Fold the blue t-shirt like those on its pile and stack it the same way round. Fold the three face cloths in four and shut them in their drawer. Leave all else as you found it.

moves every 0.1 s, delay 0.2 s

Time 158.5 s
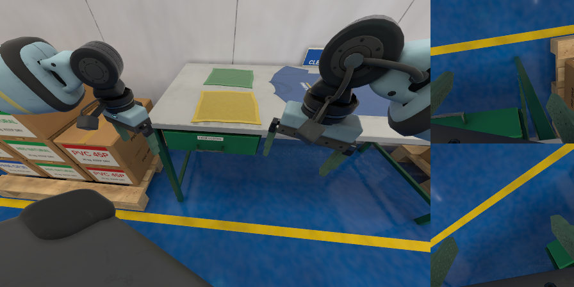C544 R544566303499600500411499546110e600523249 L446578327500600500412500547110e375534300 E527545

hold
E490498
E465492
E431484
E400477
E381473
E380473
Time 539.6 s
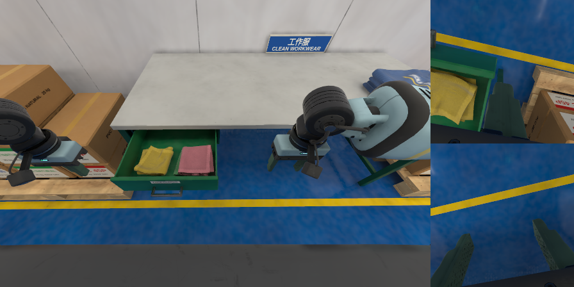C551 R551599304500600500400500499070e624544274 L400604302500600500400500500000e357542238 E500552

hold
L501501501
L505502500502500500500
L510504500504500500500
L516507500505500500500
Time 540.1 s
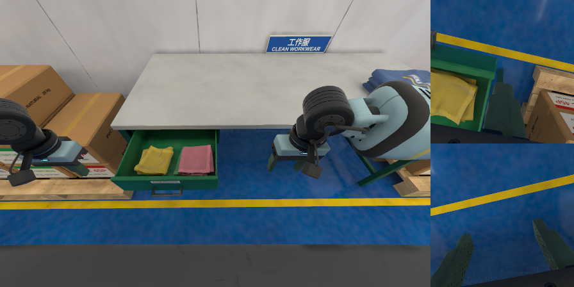C551 R551599304500600500400500499070e624544275 L401604303500600500400500500000e357543239 E500552

L520509501506500500500
L523510501508500500500
L525511501509500500500
L527513500509500500500
L526513501509499500500
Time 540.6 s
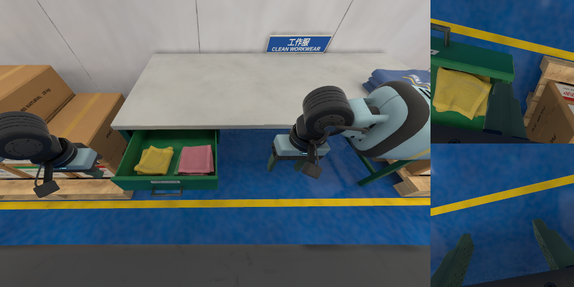C551 R551599304500600500400500499070e624544275 L411608303500599512400500500000e357544241 E500552

L526513501509499499500
L525513500509500499500
L525513500509500500500
L525513500508500500500e508509518
L525514500508500500500
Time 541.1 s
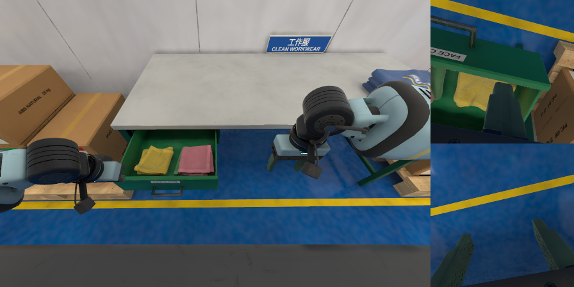C551 R551599304500600500400500499070e624544275 L425615303500596529400500499000e360548247 E500552

L524514500508500500500
L524515500508500500500
L523515500508500500500
L523515499508500500500
L523515499508500500500
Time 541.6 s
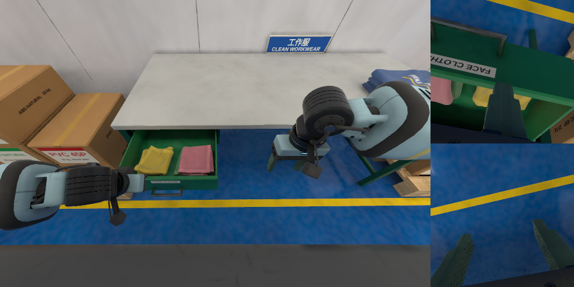C551 R551599304500600500400500499070e624544275 L438623303500590543400500499000e365556257 E500552

L521515500508500500500e517519516
L519514500507500500500
L515510500506500500500
L511508499504500500500
L505505499
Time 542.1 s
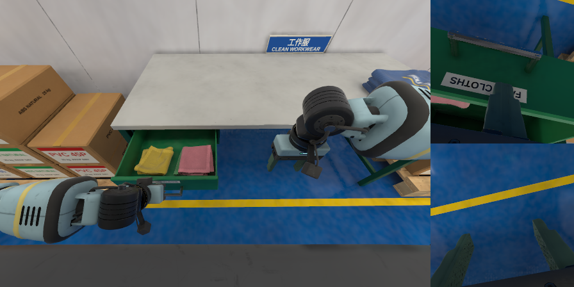C551 R551599304500600500400500499070e624544275 L450631303500583555400500499000e374567266 E500552

L502502500
hold
hold
L501501503
L502502507
L503503512
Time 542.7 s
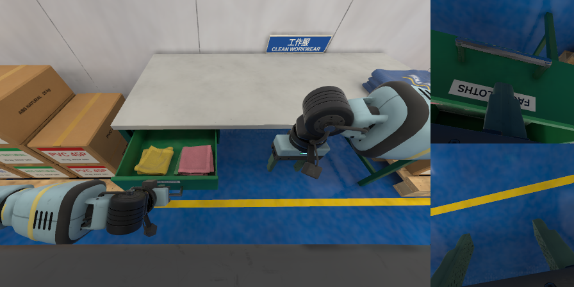C551 R551599304500600500400500499070e624544275 L452633303500582557400500499000e377570267 E500552

L502502514
L501501517
L500500523
L500500527e504494508
L500500527
